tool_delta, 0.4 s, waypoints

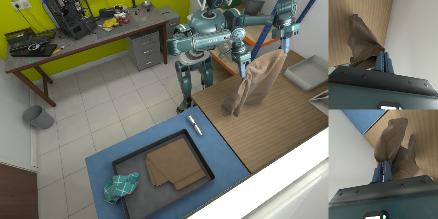R 392 603 602, 34 86 -39, -3 43 90, 5. L 628 550 716, 25 80 -55, 32 -60 -73, 2. Base. Camera 1021, -4 84 54, 100 4 0

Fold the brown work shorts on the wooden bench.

R487531539482481504499 L490513487492501505498
